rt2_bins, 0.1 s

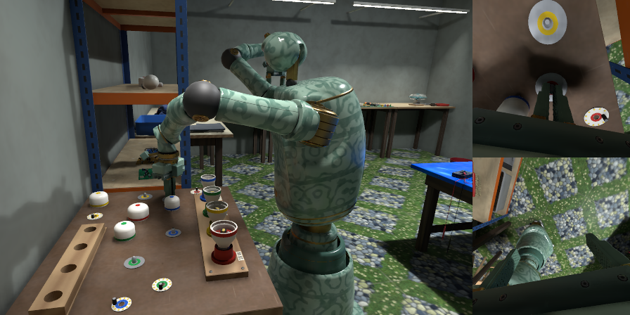R 91 -520 337, 0 1 -100, -68 -73 -1, 110. L 535 90 17, 0 0 -100, -48 -88 0, 8. Base. Camera 357 1023 411, -4 -96 -27, -100 4 2

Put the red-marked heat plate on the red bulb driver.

0 128 128 128 128 128 128 0 128 128 132 128 128 128 255 128 128 128
